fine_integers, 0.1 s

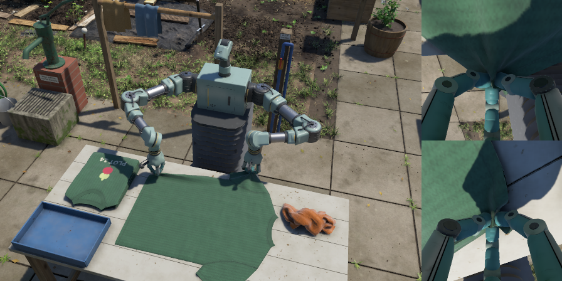R 534 -222 22, 0 0 -100, -86 -51 0, 3, tips 0 -8 146, 9 6 146, -7 5 146. L 388 251 22, -2 0 -100, 46 -89 -1, 2, tips 0 11 142, 8 -4 141, -7 -3 141. Base. Camera 1781 409 1523, -71 -19 -68, -27 96 1
53381,-22237,2224,-27278,15582,44,281,0,-805,14588,902,624,14590,-742,545,14612,38795,25093,2152,-30474,-7456,283,206,0,1069,14240,766,-377,14147,-704,-350,14129,0,0,0

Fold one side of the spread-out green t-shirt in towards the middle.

51675,-22524,2298,-27276,15590,50,4191,0,2297,12278,-2688,-1578,11018,2834,-1643,10907,37257,24844,2228,-30349,-7426,828,2269,0,-1204,12713,-2022,1130,11713,1999,1159,11759,-14,-18,-1
